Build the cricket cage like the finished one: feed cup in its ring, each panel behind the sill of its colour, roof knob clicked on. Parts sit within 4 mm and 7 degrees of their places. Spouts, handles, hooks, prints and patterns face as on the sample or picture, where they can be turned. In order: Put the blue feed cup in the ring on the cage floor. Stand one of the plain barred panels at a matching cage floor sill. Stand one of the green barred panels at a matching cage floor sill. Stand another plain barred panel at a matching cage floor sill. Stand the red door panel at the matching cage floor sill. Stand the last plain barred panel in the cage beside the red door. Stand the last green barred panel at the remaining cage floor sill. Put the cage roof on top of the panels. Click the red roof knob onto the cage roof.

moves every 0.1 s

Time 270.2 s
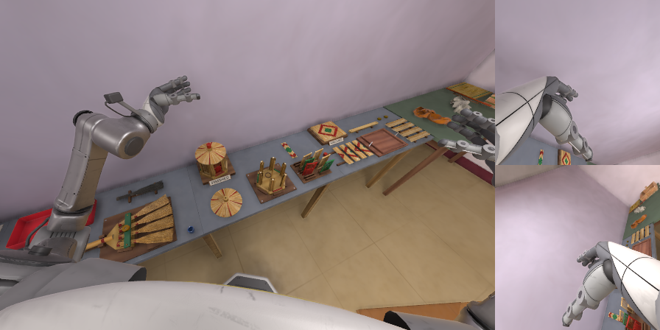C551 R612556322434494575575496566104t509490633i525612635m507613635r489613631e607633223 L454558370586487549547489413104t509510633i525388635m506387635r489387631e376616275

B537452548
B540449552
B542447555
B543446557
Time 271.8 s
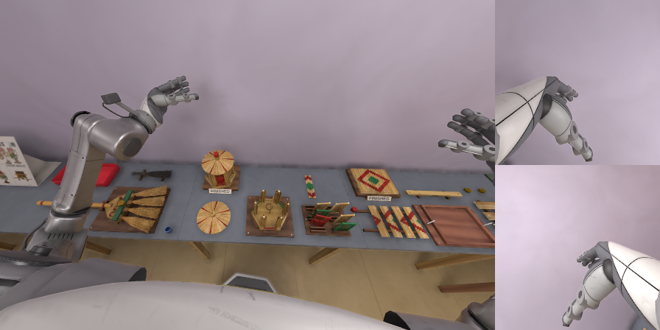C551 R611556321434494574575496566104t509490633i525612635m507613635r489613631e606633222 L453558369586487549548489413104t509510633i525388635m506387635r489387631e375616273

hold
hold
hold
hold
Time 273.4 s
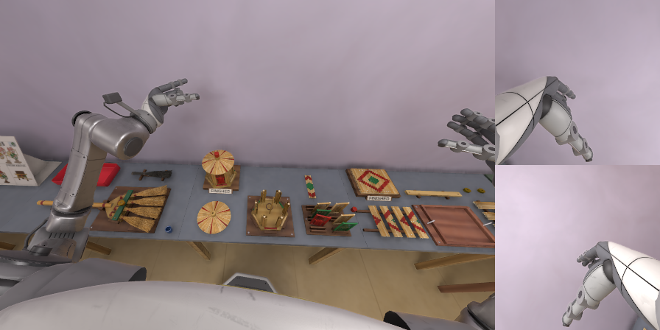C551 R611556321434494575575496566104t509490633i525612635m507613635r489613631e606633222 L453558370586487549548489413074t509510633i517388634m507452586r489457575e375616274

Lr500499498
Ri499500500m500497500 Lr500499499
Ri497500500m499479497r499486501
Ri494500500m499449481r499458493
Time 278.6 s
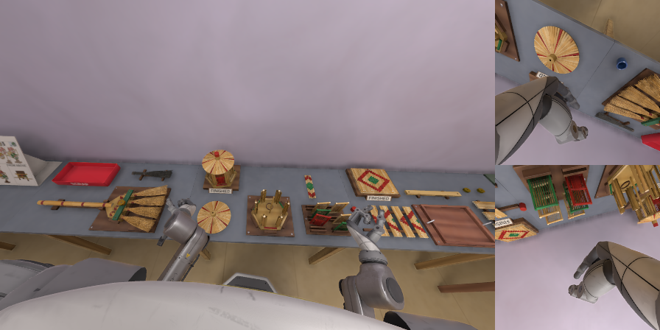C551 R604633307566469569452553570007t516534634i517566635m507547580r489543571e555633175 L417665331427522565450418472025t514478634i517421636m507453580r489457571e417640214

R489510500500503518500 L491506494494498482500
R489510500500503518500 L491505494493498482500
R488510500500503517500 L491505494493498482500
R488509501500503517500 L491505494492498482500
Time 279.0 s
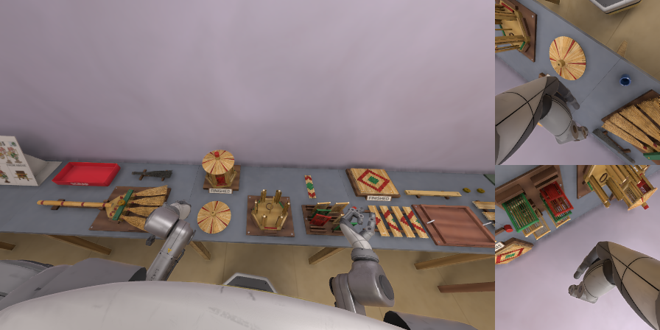C551 R600638307575487565443539572007t516534634i517566635m507547580r489543571e556632174 L414669328435546560431431477025t514478634i517421636m507453580r489457571e411638214

R487509501499503518500 L491505494492498482500
R487509501499503518500 L491504494492498482500
R487509500498503518500 L491505493492498482500e482493502
R486508500498504517500 L490504494492498482500
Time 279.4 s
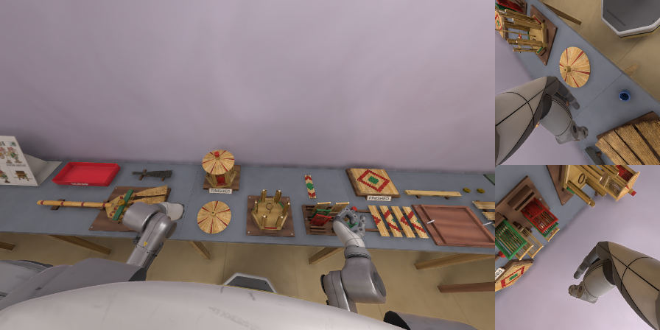C551 R595643308578506562439527575007t516534634i517566635m507547580r489543571e557633175 L411671326446566553417447481025t514478634i517421636m507453580r489457571e402635215

R486508500497504517500e507502503 L490504494492498482500
R486508500497504517500e513502504 L490504494491498482500
R486509500497504518500e517502504 L490504494491499483500
R486509500496505518500e517502506 L490504494491499483500
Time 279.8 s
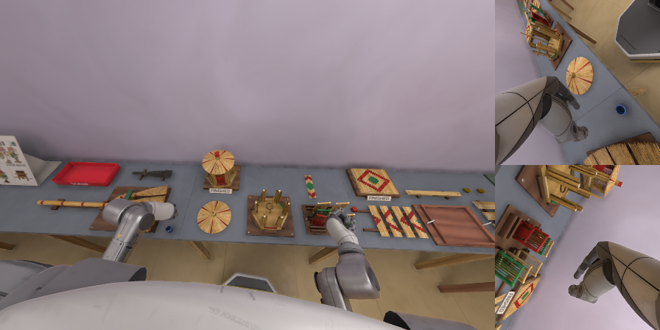C551 R589647308578527557438515577007t516534634i517566635m507547580r489543571e561633176 L407674323464583543407468484025t514478634i517421636m507453580r489457571e394631216

R486508500495505517500e514503508 L490504494491499483500
R486509500495505516500e509504509 L490504494491499482500
R486509499494505516500e509505510 L489504494491499483500
R486508499494505516500e509505511 L489504493490499483500
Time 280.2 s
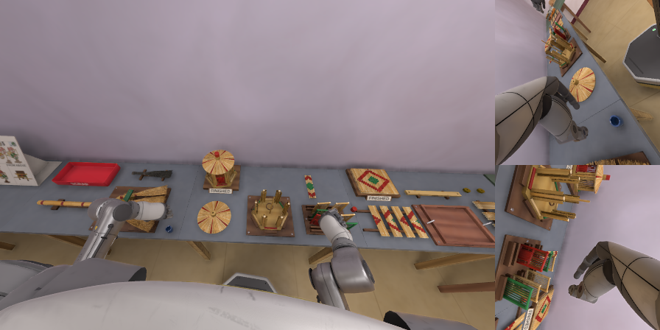C551 R582653307571552547442505582007t516534634i517566635m507547580r489543571e565635180 L403677320488595529401492485025t514478634i517421636m507453580r489457571e386628219

R486508499494506516500e502506512 L490505494491499484500
R487508499494506514500e498506512 L492507495492499487500
R489507499494505512500e503505512 L494513496494500490500
R493506499496503509500e508503509 L495521496494500491500
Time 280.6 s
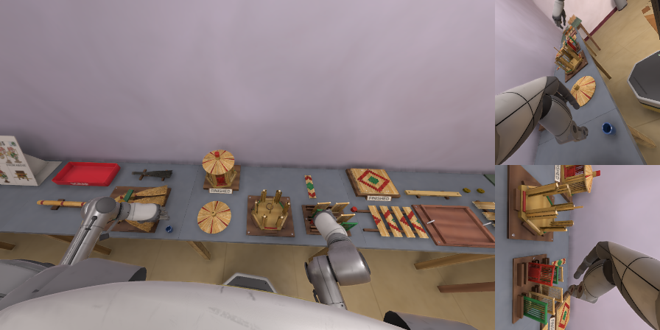C551 R576656306563568538448501585007t516534634i517566635m507547580r489543571e566637184 L401680317506598519402509484025t514478634i517421636m507453580r489457571e383626222

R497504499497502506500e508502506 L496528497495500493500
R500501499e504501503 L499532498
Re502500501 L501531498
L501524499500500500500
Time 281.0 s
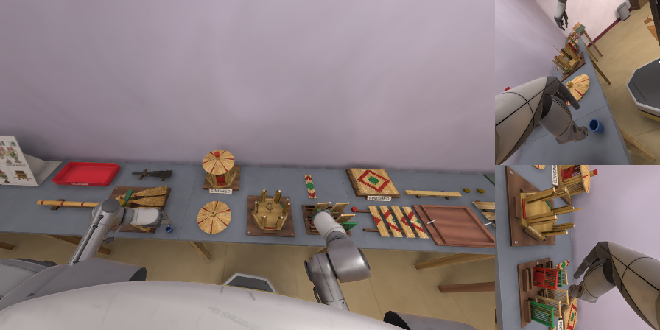C551 R574658306559573534450500587007t516534634i517566635m507547580r489543571e568638186 L399694316514598514403516484025t514478634i517421636m507453580r489457571e385628227

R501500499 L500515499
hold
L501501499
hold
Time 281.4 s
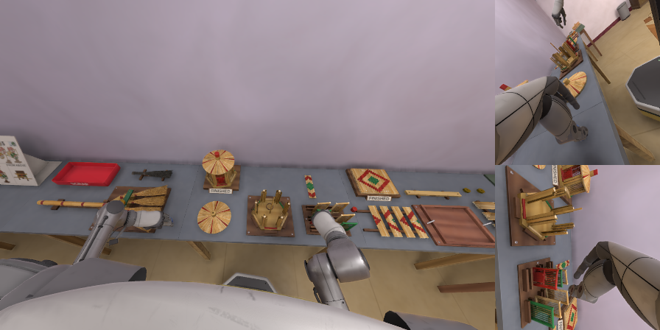C551 R574658306559573534450501587007t516534634i517566635m507547580r489543571e568638186 L399698316514598514403516484025t514478634i517421636m507453580r489457571e386629228

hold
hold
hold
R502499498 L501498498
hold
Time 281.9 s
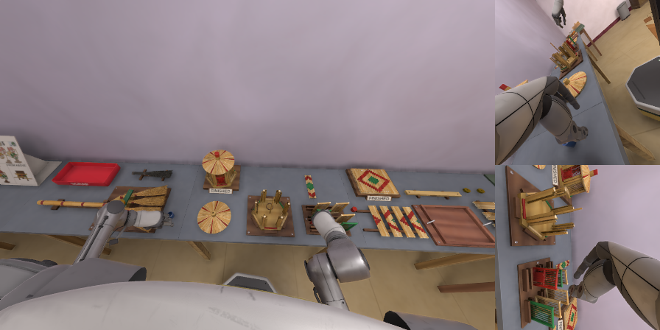C551 R574658306559573534450501587007t516534634i517566635m507547580r489543571e568638186 L399698316514598514403516484025t514478634i517421636m507453580r489457571e386629228

hold
L501499499
hold
L501499500
L500499506
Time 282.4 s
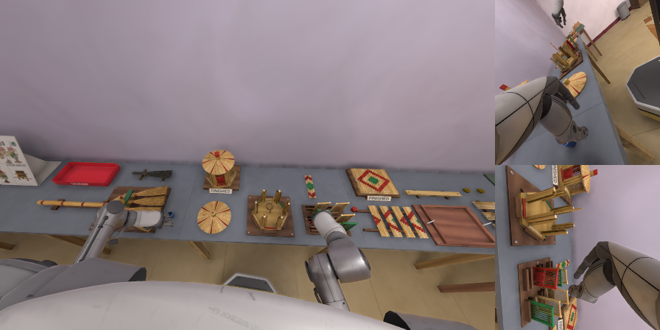C551 R575658306559573534450501587007t516534634i517566635m507547580r489543571e569637186 L399698316514598514403516484025t514478634i517421636m507453580r489457571e386629228

L498500514
L495500528
L493500540
R501500500 L493500538
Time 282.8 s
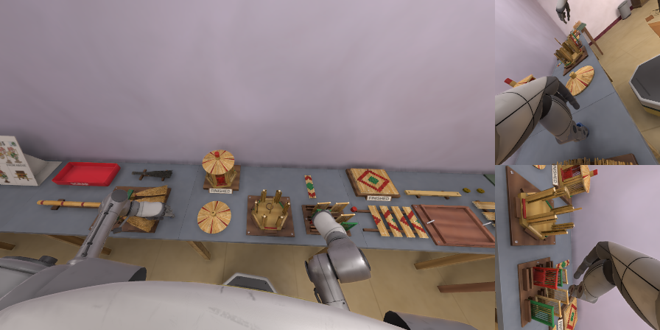C551 R575658306559573534450500587007t516534634i517566635m507547580r489543571e569637186 L397698329514598514403516484025t514478634i517421636m507453580r489457571e385630239

L495500527501499501500
L498499513501499501500
L500498504
hold
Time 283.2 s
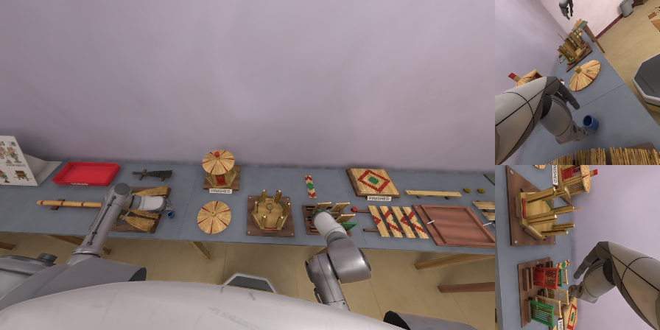C551 R575658306559573534450500587007t516534634i517566635m507547580r489543571e569637185 L396698334514598514403516483025t514478634i517421636m507453580r489457571e384629246

hold
L501505499
L501511499t500498500i499502500
L501514498t501495500i500506500
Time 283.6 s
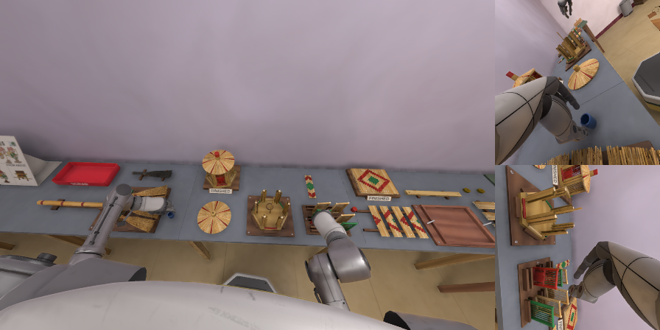C551 R575658306559573534450501587007t516534634i517566635m507547580r489543571e569637185 L396702334514598514403516483024t514477634i516422636m507453580r489457571e385630247

L501513498t502492500i500509500
L501510499t502490500i501511500
L501506499t502490500i500506499
Lt500500499
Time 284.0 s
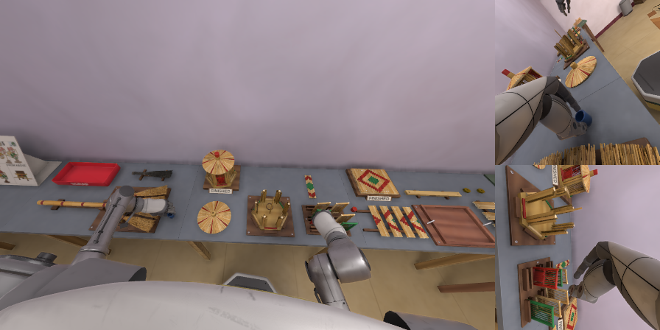C551 R575658306559573534450500587007t516534634i517566635m507547580r489543571e569637185 L396705334514598515403516483013t515469635i516428636m507453580r489457571e386631249

Lt500497498i501508497m500500499r500500499
Lt500492497i502514496m500500496r500500497
Lt501488497i502514496
L500499499t500488498i501512497m500500497r500500497
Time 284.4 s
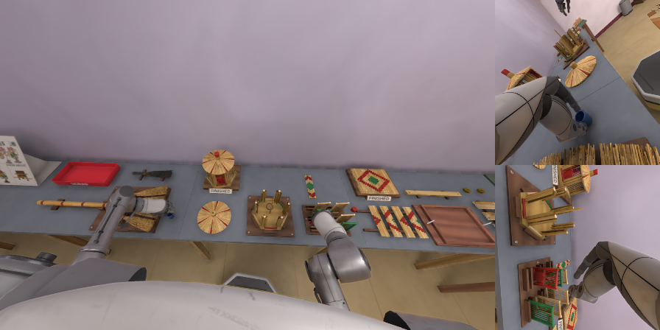C551 R575658306559573534450501587007t516534634i517566635m507547580r489543571e569637185 L396706334513598514403516483013t515471633i517431635m507453577r489457568e386631249

L501494499t500488497m500500497r500500497
L505487499t500488497m500500497r500500497
L517478500t501488497m500500497r500500497e503503492
L531471502t500488497m500500497r500499497
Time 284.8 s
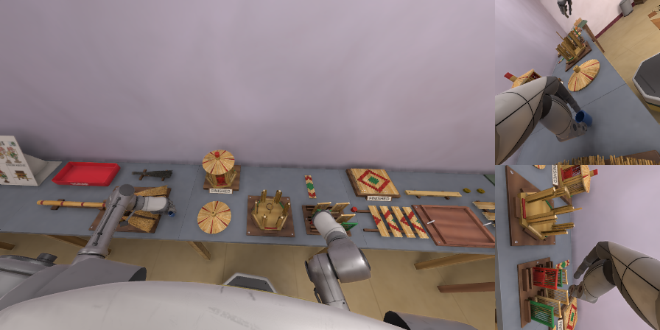C551 R575658306559573534450501587007t516534634i517566635m507547580r489543571e569637185 L400699335513598514403516483013t515471634i516430635m507453573r489456565e387631246

L542469502500501499500t500488497m500500497r500499497
L546470502t500488497m500500497r500499497
L548471503t500488497m500500497
L548473503t500488497m500499497r500499498
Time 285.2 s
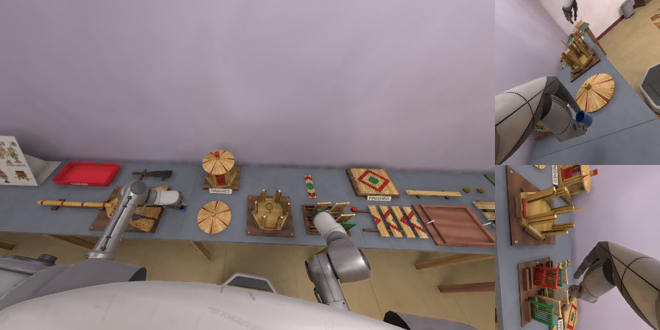C551 R575658306559573534450501587007t516534634i517566635m507547580r489543571e568637185 L419687336514598514403516484013t515471634i516430635m507453569r489455561e390633243

L549474503t500488497i502512497e516509502
L550475503t500488497r500498499e519510505
L551475503500501500500t500488497e520510507
L551477503t500488497e520509510
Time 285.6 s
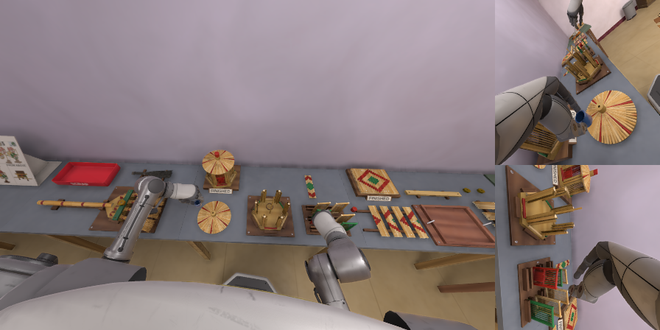C551 R575658306559573534450501587007t516534634i517566635m507547580r489543571e568637185 L440677338513598514402515485014t515471634i516430635m507452568r489453560e397637245

L551480503t500488497e522509511
L552482503t500488497e524509512
L552484502500501499500t500488497e526509513
L553485503t500488497e529509515
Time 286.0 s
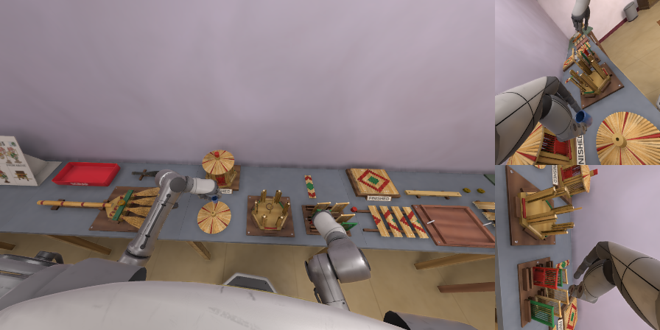C551 R575658306559573534450501587007t516534634i517566635m507547580r489543571e568637185 L461670340514598513402516485014t515471634i516430635m507452568r489453560e407641250

L554488503t500488497e531508515
L554490504t500488497e532507515
L554492504t500488497e531505516
L554495503t500488497e520501519
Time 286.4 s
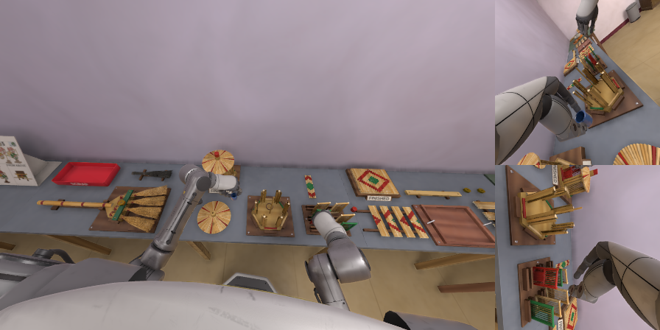C551 R574658306559573534450501587007t516534634i517566635m507547580r489543571e568637185 L481667342514598513402516485014t515471634i516430635m507452568r489453560e420644257

L555497503501501499500t500488497e510498523
L553499503t500488497e509496526
L553500503t500488497e511495528
L553500503t500488497e512494530
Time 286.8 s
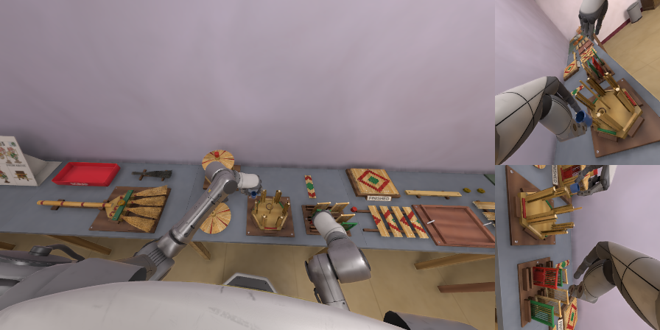C551 R574658306559573534450500587007t516534634i517566635m507547580r489543571e568637185 L507667344514598513402516486014t515471634i516430635m507452568r489453560e425642267

L552500503t500488497e514493530
L548500502t500488497e513491530
L535500501t500488497e511493523
L521500501t500488497e506494516
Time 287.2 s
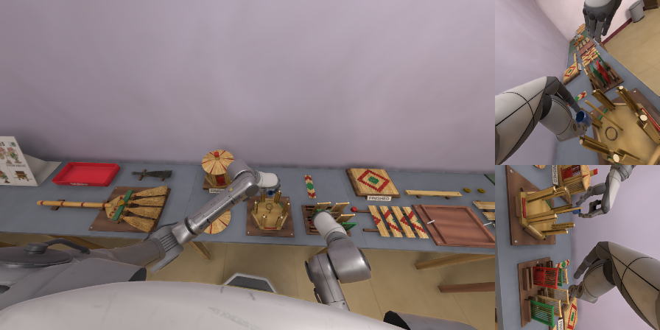C551 R574658306559573534450500587007t516534634i517566635m507547580r489543571e568637185 L524667345514598514402516486014t515471634i516430635m507452568r489453560e430639279

L509500500t500488497e502496509
Lt499488497e500498504
L499500499500501500500t499488497
Lt499488497
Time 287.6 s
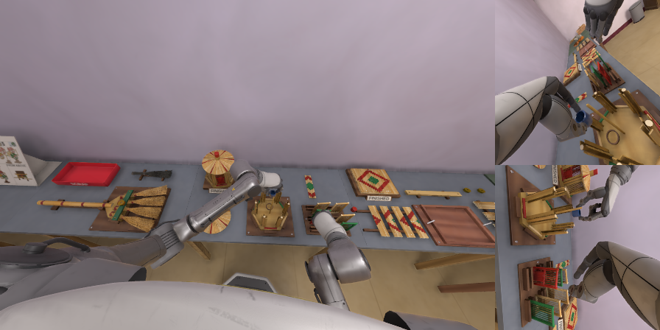C551 R574658306559573534450500587007t516534634i517566635m507547580r489543571e568637185 L526667345514598514402516487014t515471634i516430635m507452568r489453560e431638281

Lt499488497
Lt499488497
Lt499488497
L498499499t499488497
L497500499t499488497
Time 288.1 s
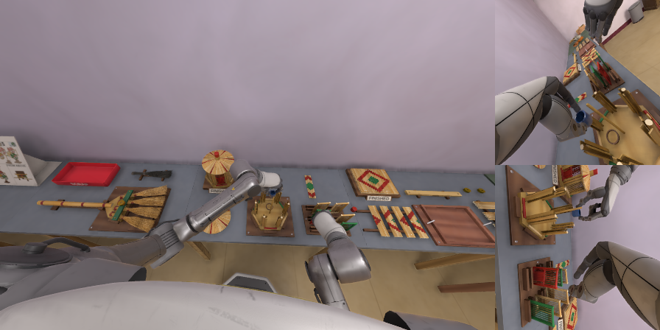C551 R574658306559573534450500587007t516534634i517566635m507547580r489543571e568637185 L526667345514598513402516487014t515471634i516430635m507452568r489453560e430638281

L498500499t499488497
Lt499488497
Lt499488497
Lt499488497
R501501503500501500500 L500501499t499488497
R504504509500502500500 L500504499t499488497
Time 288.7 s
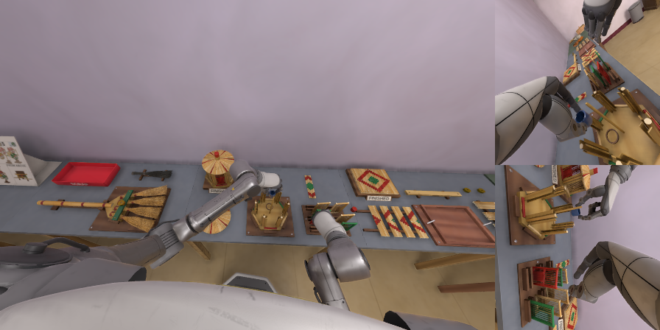C551 R575659307559573533451500587007t516534634i517566635m507547580r489543571e568638186 L526668345514598514402516487014t515471634i516430635m507452568r489453560e430638281

R508510519500506501500e504509524 L500513499t499488497
R512516531500512502500e504513539 L499524500t499488497
R515520541500517502500e508515552 L499533500t499488497
R516521545500519502500e512513558 L500539499t499488497e496500498
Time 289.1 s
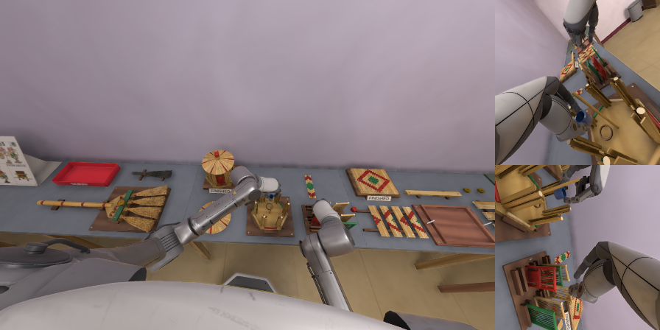C551 R581666320563575521468500595007t516534634i517566635m507547580r489543571e570642200 L526679345514598513402516487014t515471634i516430635m507452568r489453560e430639279

R517521545500519501500e513509559 L500540499t499488497e494498503
R517520543500518501500e510505558 L499537499t499488497e498499502
R514516536500515502500e513501549 L499530499t499488497e502501499
R510511525500509501500e513499535 L499522498t499488497e503501498
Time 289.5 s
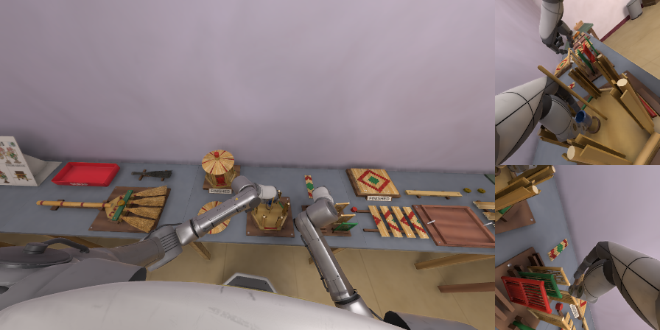C551 R587674336564577505491500600007t516534634i517566635m507547580r489543571e575645223 L526694345514598513402516487014t515471634i516430635m507452568r489453560e430639279

R506506514e508498519 L499512498t499488497
R502502505501501500500e503499508 L499504498t499488497
Re501500502 Lt499488497
L500499499t499488497
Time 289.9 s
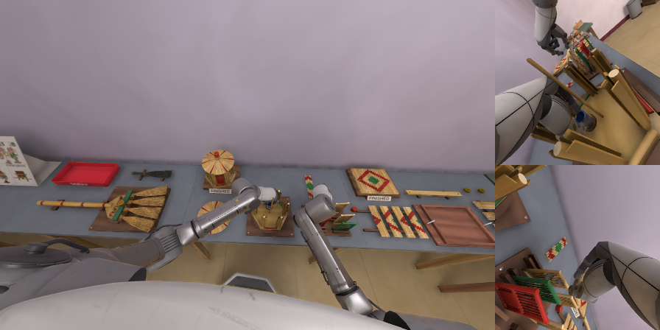C551 R588675339564576505493500600007t516534634i517566635m507547580r489543571e576644228 L526696345514598513402516487014t515471634i516430635m507452568r489453560e430639279

Lt499488497
Lt498488497
Lt498488497
R499499499 Lt498488497
R498499499 Lt498488497
Lt498488497
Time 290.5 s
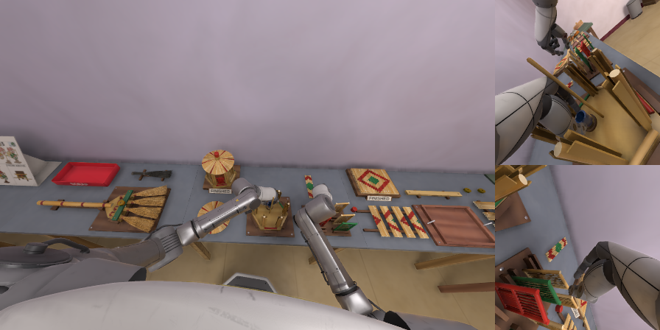C551 R588675339564576505493500600007t516534634i517566635m507547580r489543571e576644228 L526696345514598513402516487014t515471634i516430635m507452568r489453560e430639279

Lt498488497
Lt498488497
Lt498488497
R500504499500499500500 L500500500t498488497
R501509499 L499502500t498488497
R501513499499499501500 L499503500t498488497
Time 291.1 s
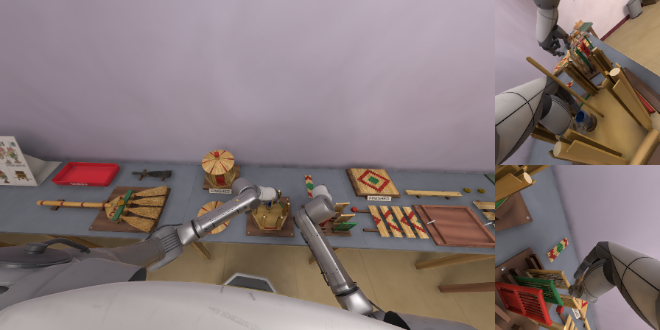C551 R588677339564576505492500600007t516534634i517566635m507547580r489543571e577644227 L526696345514598513402516487014t515471634i517430635m507452568r489453560e430639279

R500513499t500502500i500499500 L499504500t498491498i501509498
R499509499t501505500i500496500 L499503500t499497499i500503499
R499505499t501505500 L499502499t500501500i500499500
Rt501505500i500496500 L499501499
